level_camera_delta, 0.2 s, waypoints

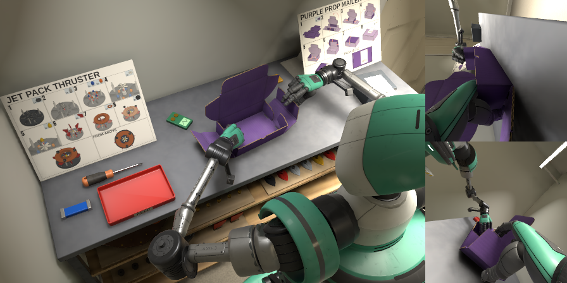R 297 949 914, -65 71 -27, -56 -69 -46, 85, tips 15 -3 125, 24 97 126, 7 97 125, -10 40 66, -21 39 59. L 57 1013 800, -33 66 67, -88 4 -47, 0, tips 14 -39 124, 24 -52 125, 5 -52 125, -10 -43 56, -22 -42 51. Base. Camera 1035, 1 79 61, 100 -1 0

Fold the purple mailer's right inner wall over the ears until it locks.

R500523502497499504501t500500500i500500500m500501500r500500500l500500500 L498508501499500500500t501486495i499504499m500505497r500500499l501501501
